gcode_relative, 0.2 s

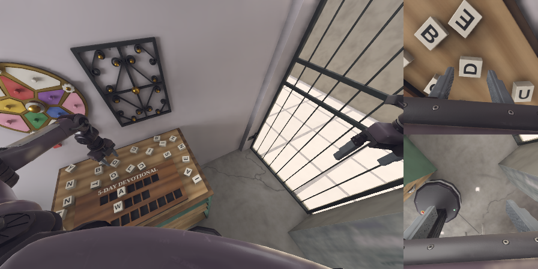R 402 -417 380, 0 0 -100, 0 -100 0, 110. L 423 564 66, -1 0 -100, 98 -17 0, 52. Base. Camera 131 13 726, 64 10 -76, 16 -99 0

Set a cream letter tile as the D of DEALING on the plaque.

T1 G91 G1 X-0.3 Y-0.1 Z0.1
T2 G91 G1 X0.3 Y-0.1 Z-13.3 A-0.1 B-0.4 C-0.1 S52.0
